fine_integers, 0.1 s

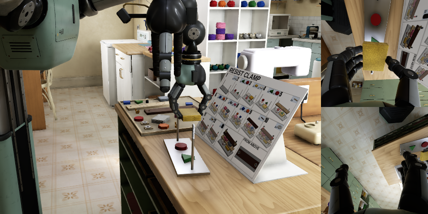R 455 -373 342, 0 0 -100, 0 100 0, 126, tips 0 -75 145, 23 74 147, 0 74 147, -23 74 147. L 519 -74 176, -1 0 -100, 98 20 0, 52, tips 0 35 145, 23 -34 146, 0 -35 146, -23 -35 146. Base. Camera 471 -995 461, -4 96 -28, 100 4 0
45485,-37294,34215,-11,-31399,1,12610,0,-7534,14508,2303,7366,14673,0,7366,14673,-2303,7366,14673,51864,-7375,17636,-19875,-24265,28,5162,0,3468,14463,2303,-3443,14609,0,-3464,14628,-2303,-3463,14630,0,0,0

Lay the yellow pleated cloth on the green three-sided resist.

45527,-37184,34240,-7,-31393,1,12610,0,-7528,14510,2303,7360,14675,0,7360,14675,-2303,7360,14675,51899,-7806,11945,-19926,-24206,34,3667,0,2393,14253,2303,-2787,14512,0,-2912,14545,-2303,-2819,14538,15,-5,-2
